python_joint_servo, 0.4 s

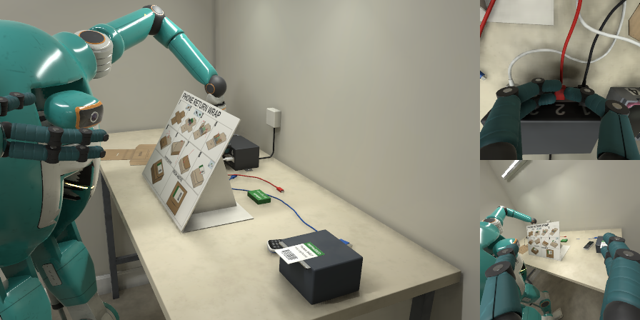R joints 22 42 40 109 -57 94 -112, 363 -309 361, 26 96 -9, 92 -28 -27, 126, tips 0 -75 146, 12 74 147, -12 74 147. L joints 76 111 -110 109 92 -45 -37, 271 568 37, 3 7 -100, -66 75 3, 6, tips 0 14 129, 12 -6 129, -12 -13 131. Torso joints 481. Base. Camera 753 -762 497, -28 90 -32, 95 30 1
right.servo_j([0.389, 0.733, 0.690, 1.898, -0.990, 1.645, -1.955])
right.gripper.move(0.126)
right.move_thumb(0.000, -0.075, 0.146)
right.move_index(0.012, 0.074, 0.147)
right.move_middle(-0.012, 0.074, 0.147)
left.servo_j([1.333, 1.940, -1.913, 1.897, 1.606, -0.792, -0.646])
left.gripper.move(0.006)
left.move_thumb(0.000, 0.014, 0.129)
left.move_index(0.012, -0.006, 0.129)
left.move_middle(-0.012, -0.013, 0.131)
torso.move(0.481)
base.move(0.000, 0.000, 0.000)

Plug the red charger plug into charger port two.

left.servo_j([1.331, 1.943, -1.911, 1.901, 1.604, -0.792, -0.641])
left.gripper.move(0.011)
left.move_thumb(0.000, 0.016, 0.129)
left.move_index(0.012, -0.014, 0.130)
left.move_middle(-0.012, -0.015, 0.130)
